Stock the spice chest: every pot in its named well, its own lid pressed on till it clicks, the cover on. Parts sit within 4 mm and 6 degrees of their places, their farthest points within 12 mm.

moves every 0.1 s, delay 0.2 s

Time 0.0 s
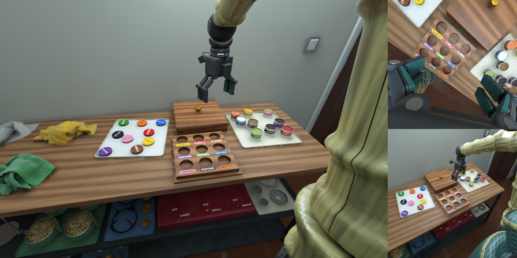C536 R520570402500600500585500553112e541453298 E468536

hold
B501500496
B503500485
R500500500 B505500470
R502500500 B507500456
B510500444
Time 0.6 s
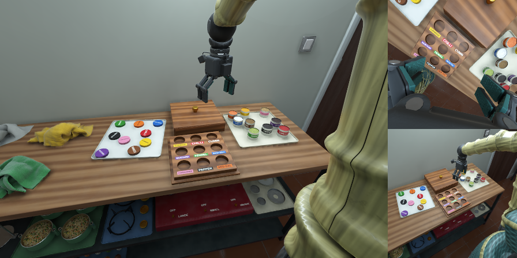C536 R520570402500600500585500553112e540453299 E468536

R501500499 B512499436
R500500500 B512499431
B512499430
R501499499 B512499431
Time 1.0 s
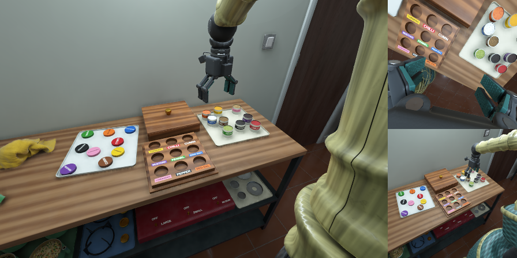C536 R521570402500600500585500553112e539453299 E468536

B511499435
B510499444
B508500455
R498500500 B506500468
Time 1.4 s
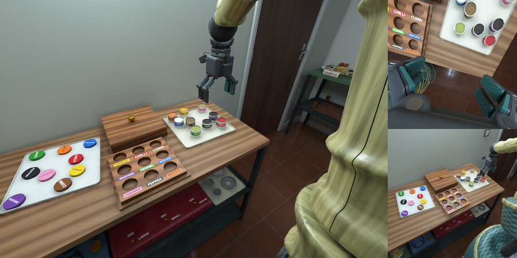C536 R521570402500600500585500553112e540453299 E468536

B503500482
R498499500
R498499499
hold
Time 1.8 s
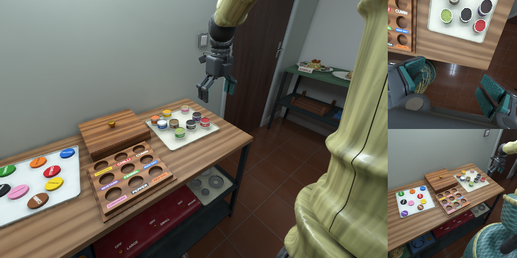C536 R521570402500600500585500553112e541453298 E468536

hold
hold
hold
E502500
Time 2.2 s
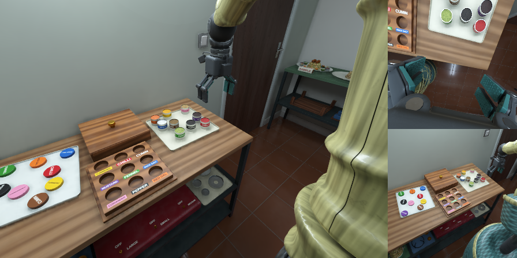C536 R520570402500600500585500553112e541453298 E468536

E519503
E548507
E580512
E601516
E603516
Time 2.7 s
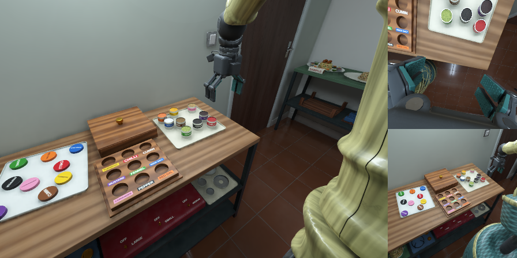C537 R533570400500600500588500547112e546453295 E472537

E585513
E553508
hold
hold
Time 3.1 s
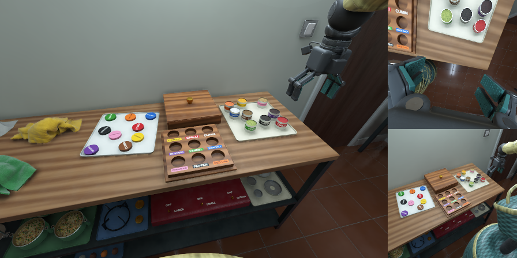C540 R600569372500600500600500506112e569452271 E496540

hold
hold
hold
hold
R497500506
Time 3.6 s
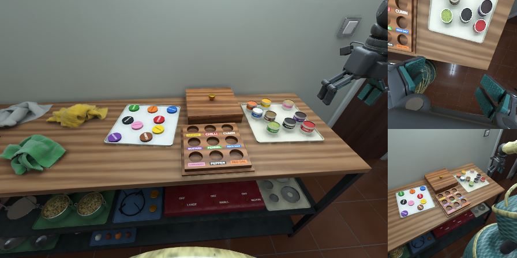C541 R612568362500600500600500497112e572452265 E501541

R494502514500499500460
R490512523500498500460
R487522529500498500460
R486530531500498500466
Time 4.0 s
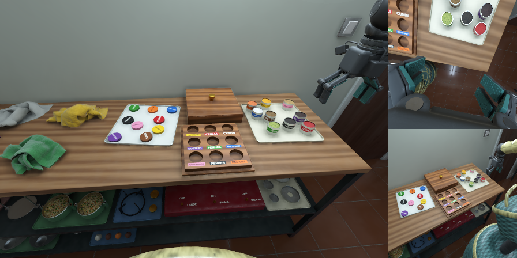C541 R611569366500600500600500498108e572452267 E501541

R485533532
R486533532501498500500
R486533532
R486534532501498500500
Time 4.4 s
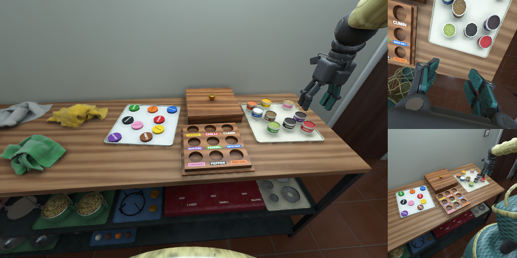C541 R604583380500600499600500501067e572457283 E501541

R485535532500498500500
R486535531500498500500
R487536529501498500500
R489536525501498500500
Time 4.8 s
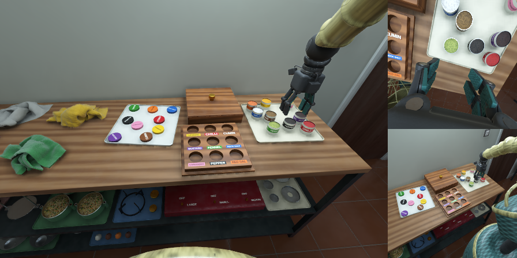C541 R598598394500600499600500504067e572466300 E501541

R491534520
R495526513501499500500
R497517505
R499508501
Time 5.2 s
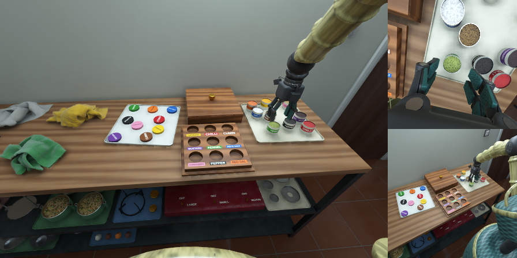C541 R594614404500600499600500506067e572476315 E501541

hold
hold
hold
hold
hold
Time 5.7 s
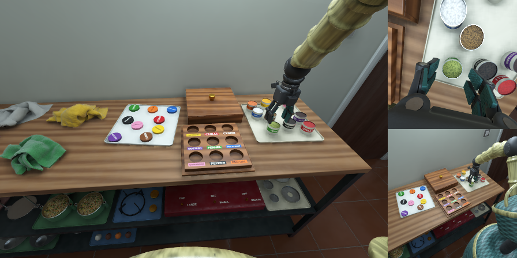C541 R593617405500600500600500507067e572479318 E501541

R500499499
hold
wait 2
R500506500
R499513500
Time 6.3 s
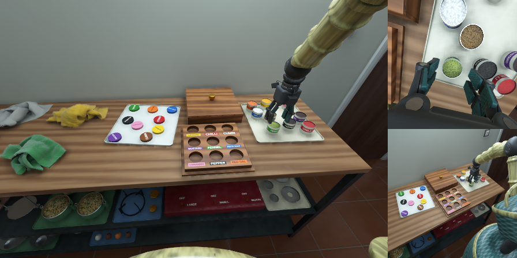C541 R594617405500600500600500507067e572479318 E501541

R499517501
R500517501
R500515500
R500512499
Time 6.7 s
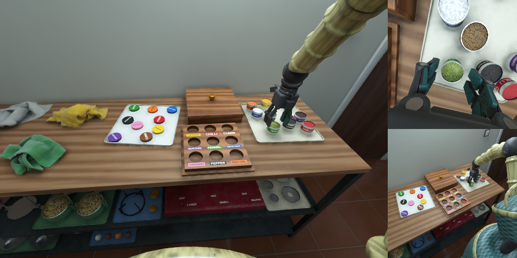C541 R593623405500600500600500507067e573481320 E501541

R499509499
R499505500500500500477
R500502500
R500501500
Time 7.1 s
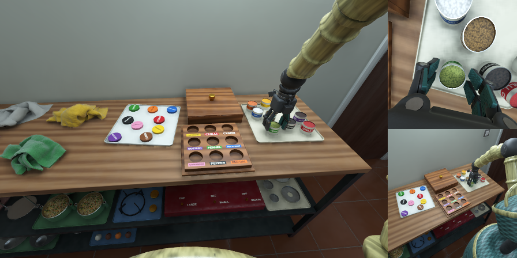C541 R593628405500600500600500507066e574484323 E501541

hold
hold
R495492498
R488483496500500500490
R474478492
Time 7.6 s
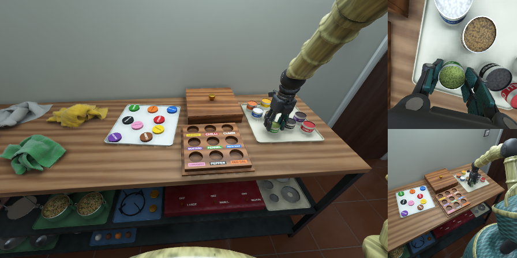C541 R593628405500600500600500507052e574484323 E501541

R460479488
R451485486
R448491485e462487487
R447495485500500500500e462490488
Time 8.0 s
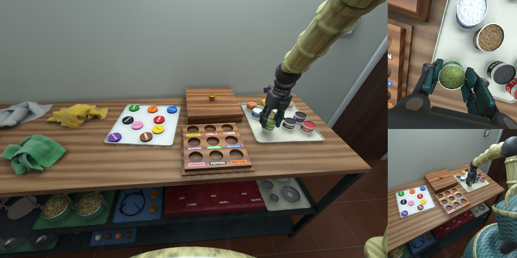C541 R583620402500600500600500507051e566478318 E501541

R447496485
R447496484
R447496484
R447497484
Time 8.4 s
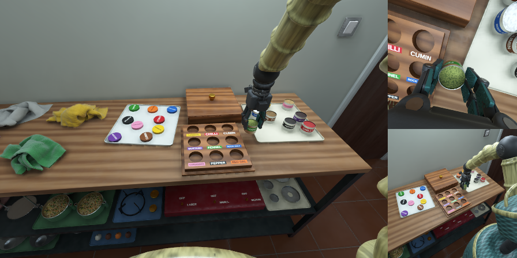C541 R559617395501600500600499507051e550473312 E501541

R447497485
R450499485
R455502487
R466505491
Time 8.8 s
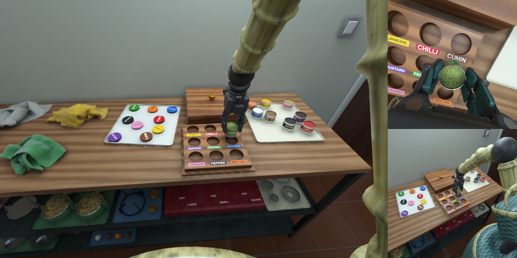C541 R536616389501600500600499507051e535470306 E501541

R479507494
R492505497e502501503
R498502499
hold
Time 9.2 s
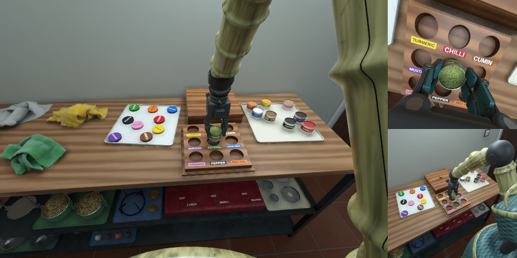C541 R521618384501600500600499507051e525471303 E501541

hold
hold
R500501500
R500503500
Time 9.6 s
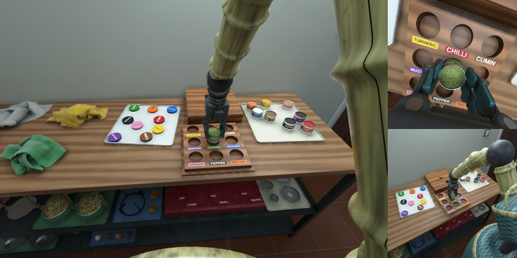C541 R520619384500600500600500507051e527471304 E501541

R499505500
R499505500
R500504500
R500504500
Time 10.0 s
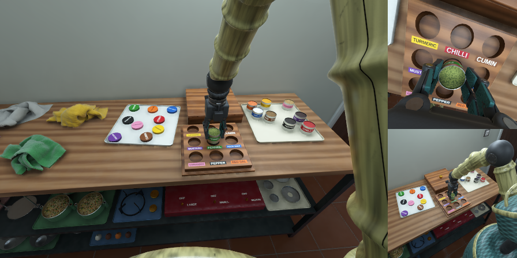C541 R520620384500600500600500507051e526471305 E501541

R500505500
R500506500
R500506499
R500505499
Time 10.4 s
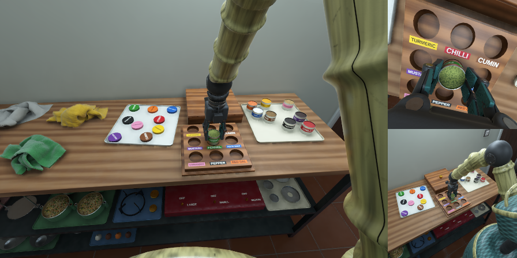C541 R520622384500600500600500507051e526472306 E501541

R500505500
R500505500
R500505500
R500505500
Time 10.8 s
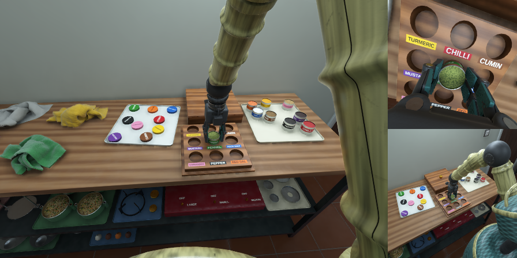C541 R520625384500600500600500507051e526474308 E501541

hold
R500500500
hold
hold
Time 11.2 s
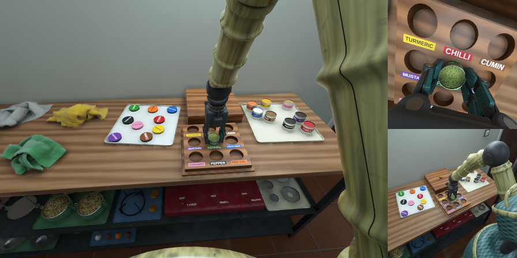C541 R520627384500600500600500507051e526474309 E501541

hold
hold
hold
R500500500500500500512
hold
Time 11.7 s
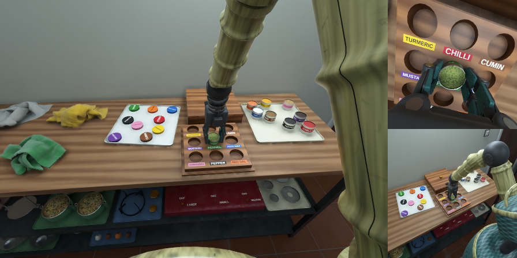C541 R520626384500600500600500507051e526474309 E501541

hold
hold
R499498500
R499490500
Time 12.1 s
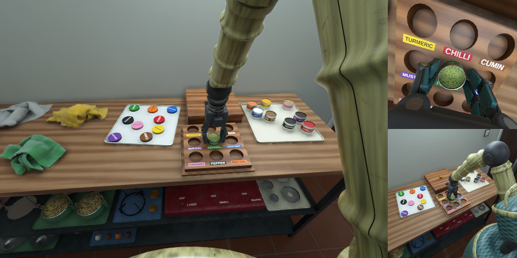C541 R520627384500600500600500507064e526474309 E501541

R501480500500500500503
R508469506500498500500
R517464514500495500500
R529475523500493500500
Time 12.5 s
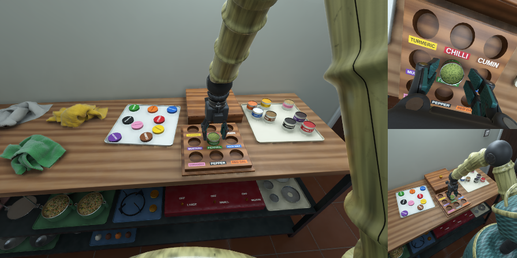C541 R521620384500600500600500507067e527472306 E501541

R538490531500491500500
R542501535499489500500
R543504535500489500500
R543504534500490500500
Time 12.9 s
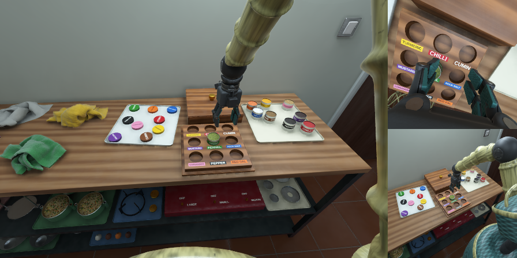C541 R534611396500600500598500519067e538470306 E501541

R542504535501489499500
R542505535501489499500
R542505535500489500500
R542504534500490500500
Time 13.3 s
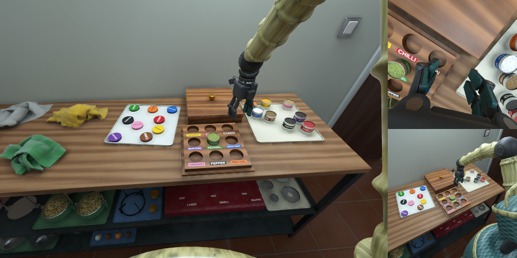C541 R553613411500600500593500536067e554477317 E501541

R542505535501490500500
R540507533501490499500
R537509530501490499500
R527510522501493500500
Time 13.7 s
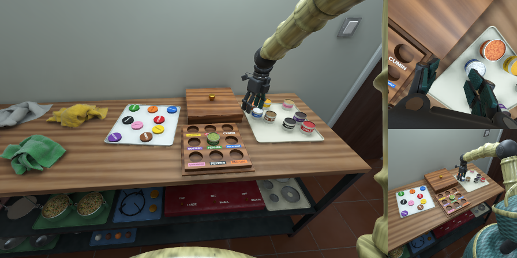C541 R572615426499600499587501550067e570487327 E501541

R516510514501496500500
R506506506
hold
hold
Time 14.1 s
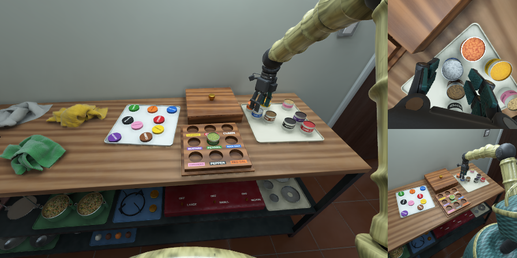C541 R583620435499600500582501558067e579496333 E501541

hold
hold
hold
R499499500
hold
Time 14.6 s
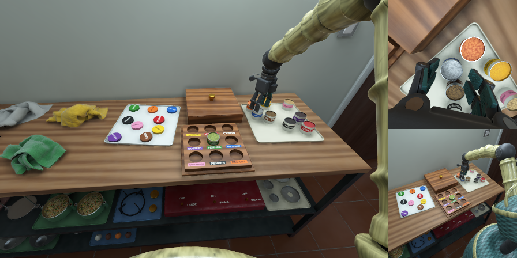C541 R583620435500600500582500558067e579497333 E501541

R499500501
hold
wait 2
R499507499
R499514498
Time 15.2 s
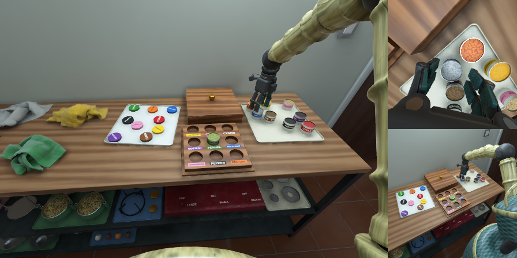C541 R583620435500600500582500558067e579497334 E501541

R499517499
R500514499
R500509499
R500505500500500500478
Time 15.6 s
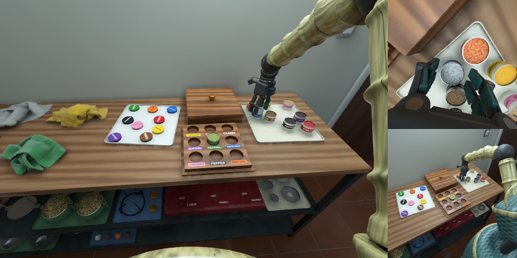C541 R582625435500600500582500558067e579499335 E501541

hold
R499501500
hold
hold
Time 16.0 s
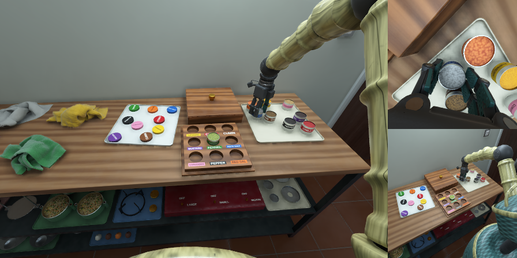C541 R582628435500600500582500558051e579500336 E501541

hold
R500490500500500500490
R499478499
R496463496500501500500
R491457489500503500500
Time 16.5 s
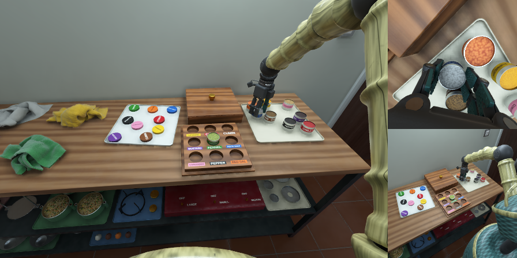C541 R582627435500600500582500558051e579500336 E501541

R480467477500507500500
R470484465499511500500
R465497459499513499500e466472478
R464504458499513500500e465476479
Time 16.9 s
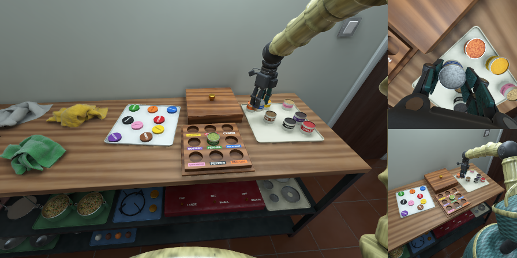C541 R578611430499600500585500553051e575489327 E501541

R464506458500513500500e467479480
R465506458500514500500
R465507457499514500500
R464508458499513500500
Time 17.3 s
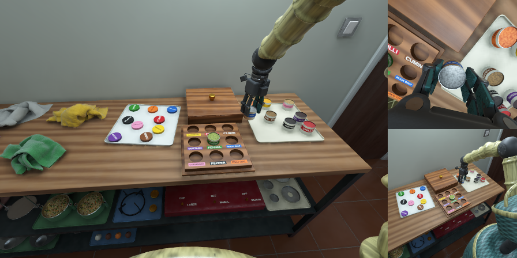C541 R562612411500600501594500535051e561478318 E501541

R465509461499512501500
R469510464499511501500
R479511474499508500500
R487511485500505500500
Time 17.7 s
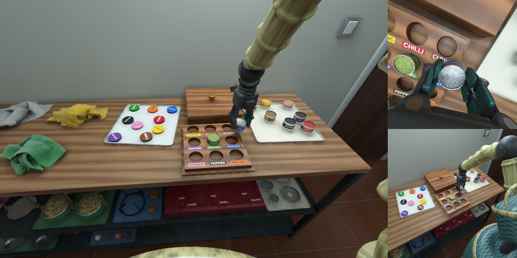C541 R547616393500600500599500515051e546471309 E501541

R494507494
hold
hold
hold
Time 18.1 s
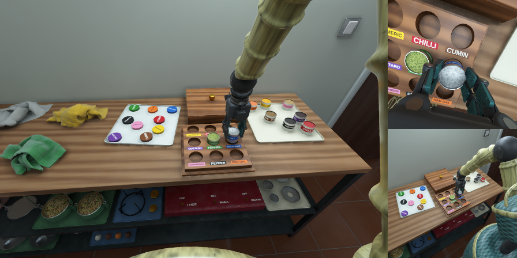C541 R540620385500600500600500507051e540470307 E501541

hold
R500502499
R500503499
R500504500
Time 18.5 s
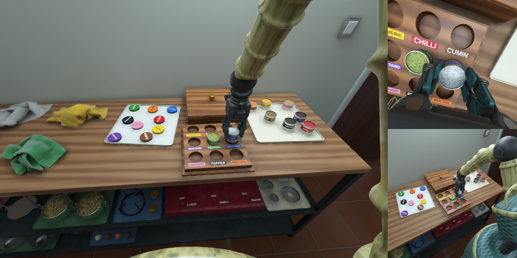C541 R540620385500600500600500507051e540470307 E501541

R500505500
R500505500
R500505500
R500505500
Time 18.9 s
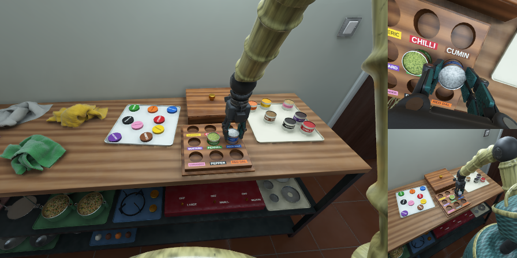C541 R540622385500600500600500507051e540471308 E501541

R500505500
R500505500
R500505499
R499506499
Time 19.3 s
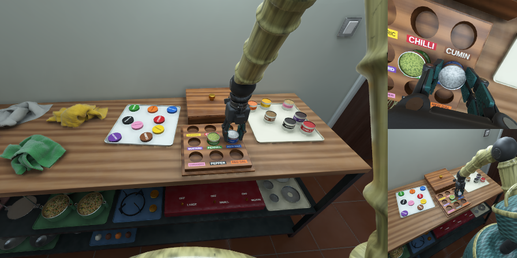C541 R540625385500600500600500507051e540472310 E501541

R499505500
R500503500
R500500500
hold
hold
